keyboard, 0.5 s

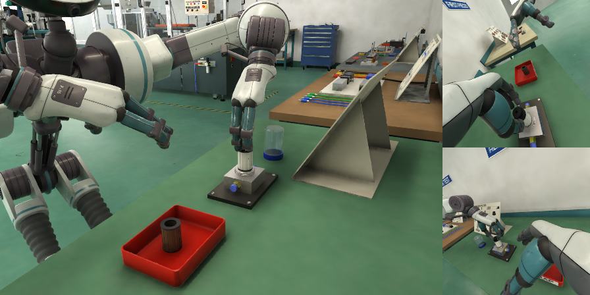R -173 191 573, 21 69 69, 96 0 -29, 119, tips 22 -14 152, 30 130 154, 6 130 154. L 51 267 720, -2 100 1, 23 0 97, 35, tips 21 -29 153, 33 -85 154, 9 -85 154. Camera 393, -1 37 93, 100 2 0

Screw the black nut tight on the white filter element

L> a1 f1 q38 x1 thumb 0 -1 -1
